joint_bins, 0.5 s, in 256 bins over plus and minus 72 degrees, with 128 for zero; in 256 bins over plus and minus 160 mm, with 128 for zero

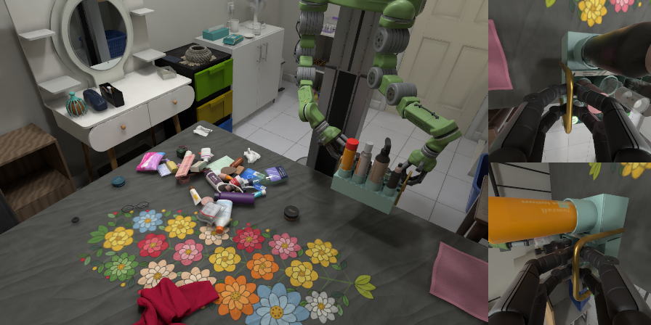R joints -32 -10 66 34 -148 75 -92, 449 251 344, -1 84 -54, 1 -54 -84, 0, tips 19 4 141, 18 9 147, -18 6 146, -18 -2 144. L joints 44 8 71 19 58 -134 98, 443 502 339, 0 -20 -98, 1 -98 20, 0, tips 19 6 145, 18 -2 144, -18 -4 145, -18 4 144. Torso joints 659. Base. Camera 1622 544 1163, -64 -46 -62, -61 80 3

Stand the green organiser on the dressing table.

118 150 125 119 121 127 144 0 128 128 128 128 128 128 128 128 128 128 128 128 131 154 117 122 122 125 125 0 128 128 128 128 128 128 128 128 128 128 128 128 127 128 128 128
